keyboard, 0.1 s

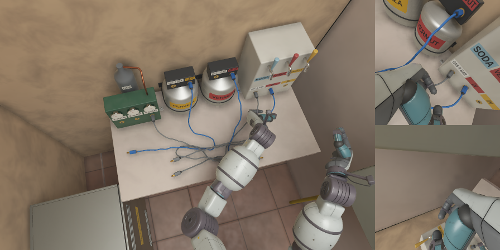R 575 885 338, -10 -25 96, 63 73 26, 17, tips 24 32 133, 25 85 136, 9 54 93. L 395 1135 511, 74 47 47, 67 -56 -49, 17, tips 24 -32 133, 25 -85 135, 9 -54 93. Base. Camera 1243, 0 93 37, 100 0 0

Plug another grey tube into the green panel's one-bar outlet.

L> a5 s5 i1 e3 j1
